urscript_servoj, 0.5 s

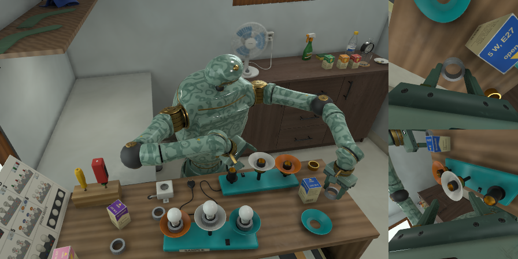R joints 122 52 -92 127 -75 55 -126, 428 -47 202, 0 74 -68, 1 -68 -74, 71. L joints 113 30 -104 66 -110 100 -86, 652 237 58, 0 -1 -100, -100 -2 0, 53. Torso joints 189. Base. Camera 1027 -581 949, -71 35 -61, 47 88 -3
servoj([2.1254, 0.9090, -1.6125, 2.2080, -1.3052, 0.9605, -2.2069]) # right
rq_move(89) # right
servoj([1.9720, 0.5313, -1.8130, 1.1473, -1.9245, 1.7475, -1.5018]) # left
rq_move(133) # left
set_torso([0.189])
set_base([0.000, 0.000, 0.0000])

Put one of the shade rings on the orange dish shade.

servoj([1.9058, 0.8874, -1.4045, 2.1610, -1.4250, 1.0991, -2.2174]) # right
servoj([1.9513, 0.4869, -1.8506, 1.0610, -1.8770, 1.7311, -1.5439]) # left
rq_move(142) # left
set_torso([0.223])
set_base([0.000, 0.000, 0.0002])
